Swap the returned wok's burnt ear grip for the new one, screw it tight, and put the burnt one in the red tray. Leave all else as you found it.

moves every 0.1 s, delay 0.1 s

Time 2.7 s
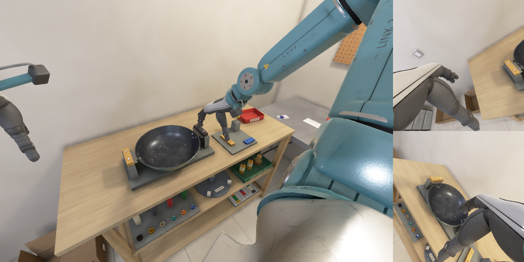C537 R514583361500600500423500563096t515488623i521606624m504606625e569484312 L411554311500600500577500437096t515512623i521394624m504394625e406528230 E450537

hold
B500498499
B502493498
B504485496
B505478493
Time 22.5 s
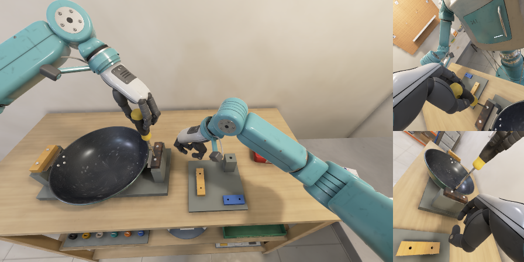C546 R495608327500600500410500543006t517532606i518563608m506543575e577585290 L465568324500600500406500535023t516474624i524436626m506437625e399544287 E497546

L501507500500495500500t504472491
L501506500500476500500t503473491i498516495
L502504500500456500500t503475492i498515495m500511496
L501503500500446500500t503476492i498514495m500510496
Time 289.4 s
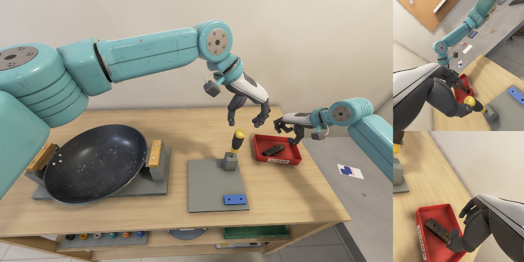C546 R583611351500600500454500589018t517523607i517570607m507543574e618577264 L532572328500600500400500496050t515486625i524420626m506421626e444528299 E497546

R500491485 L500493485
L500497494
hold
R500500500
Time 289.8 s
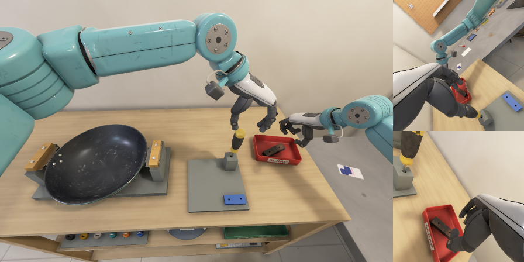C546 R583607345500600501454500589018t517523607i517570607m507543574e622574259 L533568322500600500400500495050t515486625i524420626m506421626e441525299 E497546

hold
hold
hold
hold
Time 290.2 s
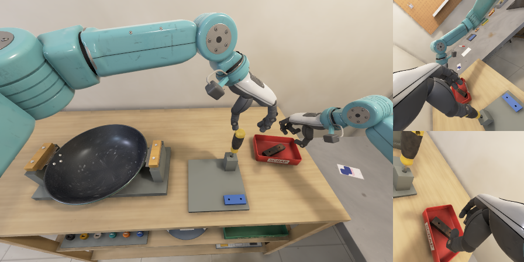C546 R583606345500600500454500589018t517523607i517570607m507543574e622574259 L533568322501600500400500495050t515486625i524420626m506421626e441525299 E497546

hold
hold
hold
hold
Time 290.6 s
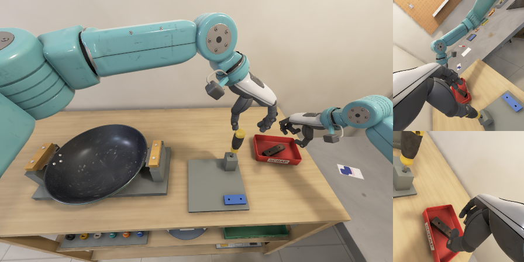C546 R583606345500600500454500589018t517523607i517570607m507543574e622574259 L533568322500600500400500495050t515486625i524420626m506421626e441525299 E497546

done
